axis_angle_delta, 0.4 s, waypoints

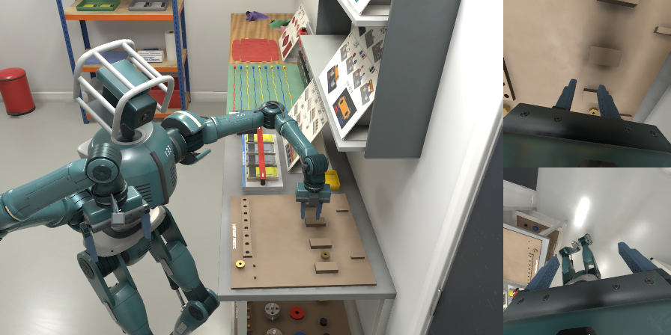R 349 -305 402, 0 0 -100, -30 -95 0, 110. L 466 358 92, -1 0 -100, 83 56 -1, 40. Base. Camera 998 -727 1094, -48 67 -56, 81 59 1

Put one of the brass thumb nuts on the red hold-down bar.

right position: 0.0 0.0 0.0
left position: 9.9 -6.8 -2.3; rotation: -0.04 -0.62 -0.79 1.4; gripper: 4.1
base: 0.0 0.0 0.0
